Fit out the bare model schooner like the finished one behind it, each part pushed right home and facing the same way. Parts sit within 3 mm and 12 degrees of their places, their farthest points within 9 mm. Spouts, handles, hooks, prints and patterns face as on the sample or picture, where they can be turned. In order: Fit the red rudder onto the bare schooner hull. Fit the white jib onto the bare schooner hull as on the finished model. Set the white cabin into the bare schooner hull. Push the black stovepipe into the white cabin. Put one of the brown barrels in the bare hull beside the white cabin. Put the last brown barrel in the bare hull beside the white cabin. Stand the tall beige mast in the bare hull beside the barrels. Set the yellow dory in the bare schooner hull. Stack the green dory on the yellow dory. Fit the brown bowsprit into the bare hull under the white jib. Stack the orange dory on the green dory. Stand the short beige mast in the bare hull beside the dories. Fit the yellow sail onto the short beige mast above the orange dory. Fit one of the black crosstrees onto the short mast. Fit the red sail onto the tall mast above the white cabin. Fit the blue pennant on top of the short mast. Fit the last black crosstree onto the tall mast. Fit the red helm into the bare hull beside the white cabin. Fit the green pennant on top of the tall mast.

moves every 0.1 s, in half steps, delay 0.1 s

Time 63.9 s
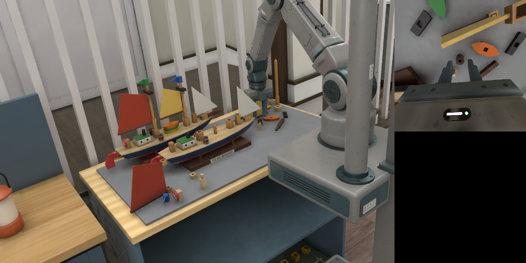C525 R546666621500600499595500531033e565537570

hold
hold
R498504500
R498508500502502498500
R498516500
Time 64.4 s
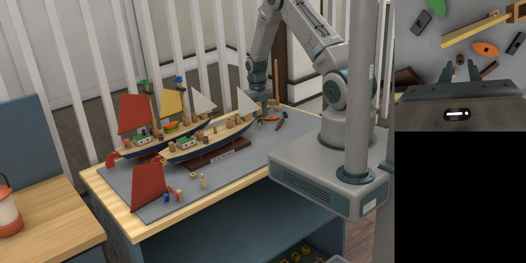C525 R546666621500600500595500531033e565538570

R500522500500500500500
R502526500
R502524500
R500518500
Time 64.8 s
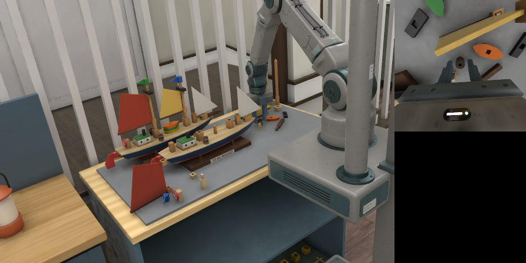C525 R546671621500600500595500531033e564540571

R500512500
hold
hold
hold
